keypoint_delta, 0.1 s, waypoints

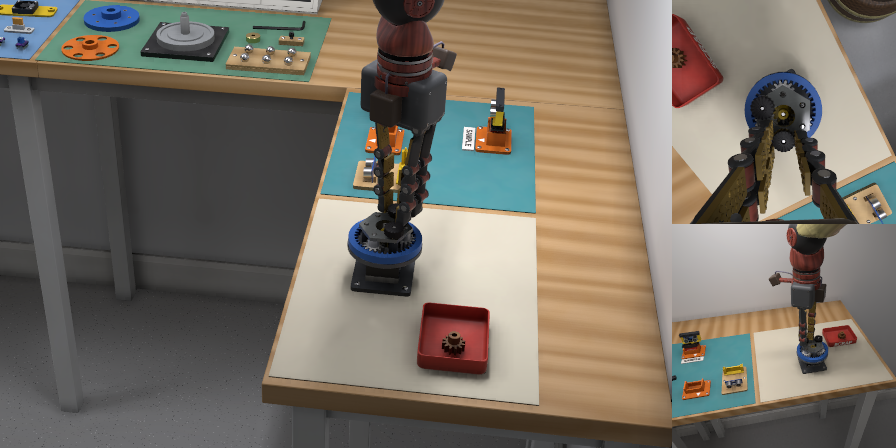R 90 746 1171, 1 100 1, -81 0 59, 22. Camera 849, 1 56 83, 100 -2 0

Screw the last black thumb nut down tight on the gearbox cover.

R501500500503499496494499503
